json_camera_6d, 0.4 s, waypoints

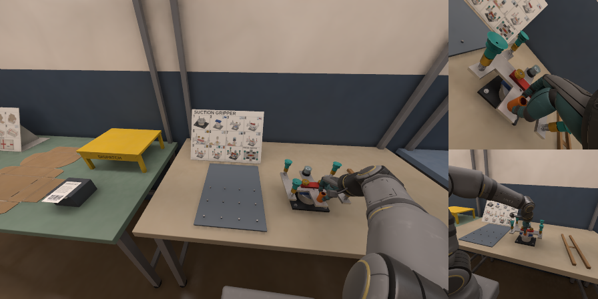R 365 171 554, 0 82 57, 8 -57 82, 7, tips 14 26 104, 13 53 105, 6 37 52. Base. Camera 563, 0 -82 -57
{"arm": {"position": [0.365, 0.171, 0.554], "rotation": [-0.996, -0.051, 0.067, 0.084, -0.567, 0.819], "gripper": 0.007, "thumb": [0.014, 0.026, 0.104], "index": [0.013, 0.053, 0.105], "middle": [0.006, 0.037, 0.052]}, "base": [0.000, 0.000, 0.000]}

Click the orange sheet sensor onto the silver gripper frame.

{"arm": {"position": [0.365, 0.169, 0.553], "rotation": [-0.996, -0.053, 0.067, 0.085, -0.565, 0.821], "gripper": 0.000, "thumb": [0.014, 0.030, 0.103], "index": [0.014, 0.049, 0.103], "middle": [0.006, 0.037, 0.052]}, "base": [0.000, 0.000, 0.000]}
